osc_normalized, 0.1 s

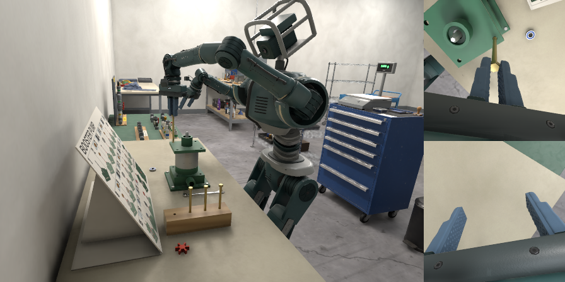R 316 -516 254, 35 -35 -87, -71 -71 0, 79. L 455 -99 296, -1 1 -100, 70 -71 -1, 12. Base. Camera 638 1021 523, -29 -91 -29, -95 29 4

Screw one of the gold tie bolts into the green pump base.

[0.000, 0.000, 0.000, 0.000, 0.000, 0.000, -0.44, 0.001, 0.000, -0.059, 0.000, 0.000, 0.000, 1.00, 0.000, 0.000, 0.000]
